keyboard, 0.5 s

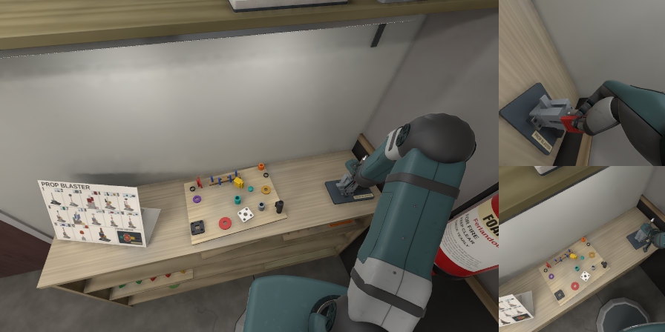R 454 754 545, 48 87 9, -12 -3 99, 0, tips 15 37 124, 16 54 126, 6 45 63. Base. Head 11 51. Camera 927, 0 78 63, 100 0 0

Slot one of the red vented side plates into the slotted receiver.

> d1 f9 q1 l2
